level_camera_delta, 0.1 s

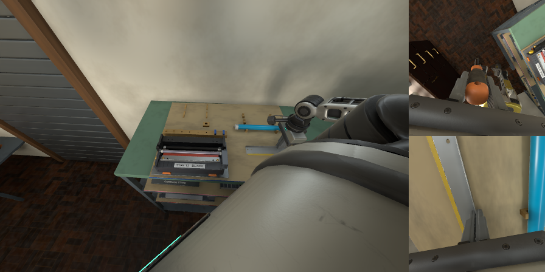R 322 479 331, 0 100 0, 2 0 100, 1. L -379 133 7, 0 100 0, 79 0 61, 33. Base. Head -38 51. Camera 503, 0 78 63, 100 0 0

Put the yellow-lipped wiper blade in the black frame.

R500496500500500500499 L500500500500500500467 B500500500
